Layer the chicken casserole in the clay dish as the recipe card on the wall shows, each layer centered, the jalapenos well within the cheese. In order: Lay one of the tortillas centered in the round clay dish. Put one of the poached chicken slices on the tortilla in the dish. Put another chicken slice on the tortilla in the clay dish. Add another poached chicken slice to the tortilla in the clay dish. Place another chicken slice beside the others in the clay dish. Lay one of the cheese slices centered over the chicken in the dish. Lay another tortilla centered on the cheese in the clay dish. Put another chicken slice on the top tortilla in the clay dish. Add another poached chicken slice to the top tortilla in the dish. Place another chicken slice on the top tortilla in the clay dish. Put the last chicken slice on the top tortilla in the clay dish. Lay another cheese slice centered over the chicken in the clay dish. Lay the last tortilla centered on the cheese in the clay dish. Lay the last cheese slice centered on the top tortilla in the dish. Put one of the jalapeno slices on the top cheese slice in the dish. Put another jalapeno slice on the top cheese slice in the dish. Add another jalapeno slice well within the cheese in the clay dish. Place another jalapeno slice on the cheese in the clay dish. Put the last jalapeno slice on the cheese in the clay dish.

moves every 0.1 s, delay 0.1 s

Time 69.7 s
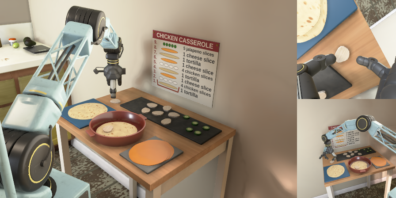C523 R458650607499600503497497600049t500462659i530625657m500534660r470625657e449539497

R503510495497510500500t500499501i500499500m500500499r500499500
R502508498t500501500i500501499m500501500r500501499
R500502500500501500500t500501498
Rt500501498
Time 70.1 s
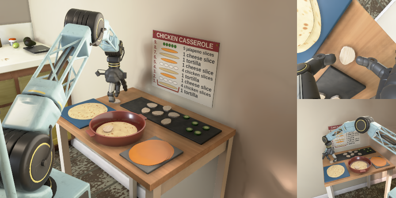C523 R459654604500600498516502599048t500462660i530623658m500534660r470623658e448541498

R501500500
hold
hold
R501500500500502500500
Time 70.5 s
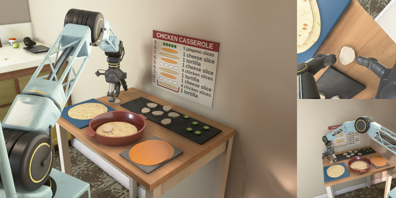C523 R459654604500600499516501599048t500463658i530625657m500534660r470625657e448541498

R501503501500505500500
R501505501500507500500
R501506501500509500500
R501505501500508500500
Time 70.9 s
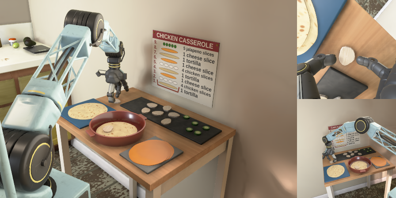C523 R460655604500600499522501597048t500463658i530625657m500534660r470625657e448542498

R500505501
R500505500
R500504500
R500503500
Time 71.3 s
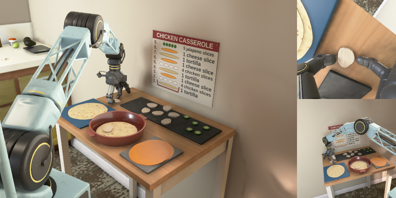C523 R460658605500600499529501596048t500463658i530625657m500534660r470625657e447543499

R500502500
R500502499
R500503499
R500500500
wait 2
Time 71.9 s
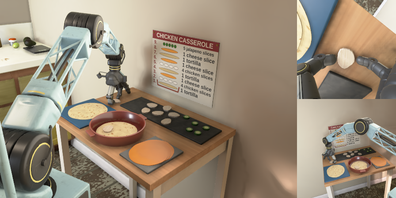C523 R460658605500600499529501596047t500463658i530625657m500534660r470625657e447544499

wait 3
R500500499
R500499499t500501500m500499501
Rt500504500m500495501
Rm500495500
Rm500495500
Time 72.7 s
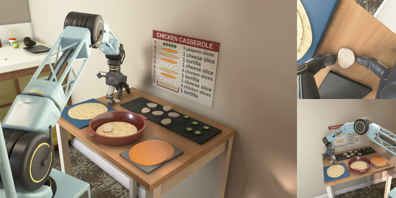C523 R460658605500600499529501596045t500464658i530625657m500533661r470625657e447543499

Rt500504500m500494500
Rt500506500
Rm500494500
Rm500494499
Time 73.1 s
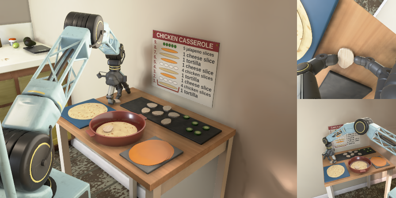C523 R460658605500600499529501596036t500469658i530625657m500528661r470625657e447544499

Rt500500499m500498498
Rt500502498i500496504m500494497r500496504
Ri500493506r500493506
Ri500493506r500493506
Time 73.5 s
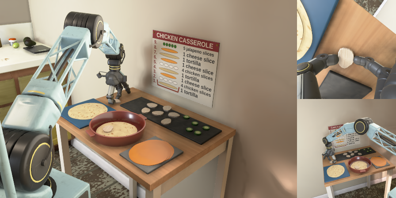C523 R460658605500600499529501596034t500469658i530625657m500527660r470625657e447544499

Ri500493505r500493505
Ri500493506r500493506
Ri500492506r500492506
hold
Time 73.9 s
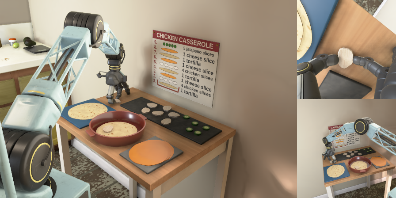C523 R460658605500600499529501596032t500470658i530618663m500525660r470618663e447543499

Ri500498501r500498501
hold
R499502498i500503498
hold
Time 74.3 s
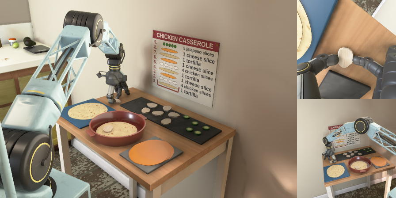C523 R460657605500600501529499596032t500470658i530612667m500525660r470613667e447542499

hold
R500501499
Ri500501499r500502498
R500500500
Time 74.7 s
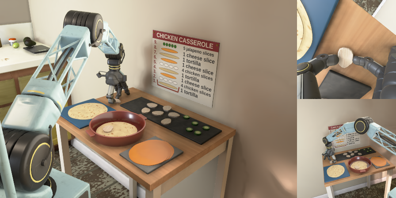C523 R460657605500600500529500596031t500470658i530615665m500525660r470613666e447542499

hold
R499499499
R499497499r500503498
R500494499
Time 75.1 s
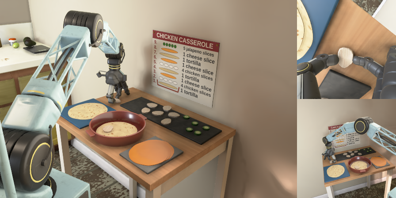C523 R460657605500600500529500596031t500470658i530613667m500525660r470612667e447542499

R501488498
R502481494
R503475481502500500500e507469481
R506473468503500499500e508453469
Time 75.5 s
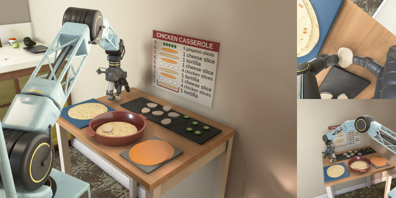C523 R460651603500600499529501596031t500470658i530613667m500525660r470616665e447540497

R508478457504499499500
R508489452504499499500
R510496448504499499500
R511496445505499499500
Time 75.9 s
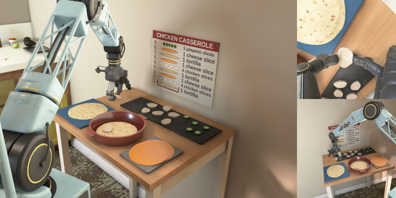C523 R463644584502600506528494596031t500470658i530613667m500525660r470616665e450518482

R510496442505499498500
R510496441504499498500
R510497442504499499500
R511497442504499499500
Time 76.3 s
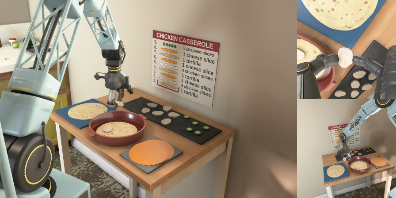C523 R468642559504599515526485595031t500470658i530613667m500525660r470616665e450501463

R510502446504499499500
R509508452503499499500
R507515464502499499500
R504520478
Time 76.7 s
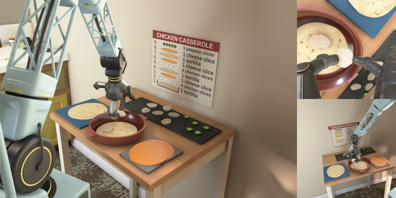C523 R472644537505597522524478595031t500470658i530613667m500525660r470616665e450490447

R502522489500500500500
R501521495i500505496
R501513498m500498499r500501499
R500506500t500499500i500509493m500502500r500505496
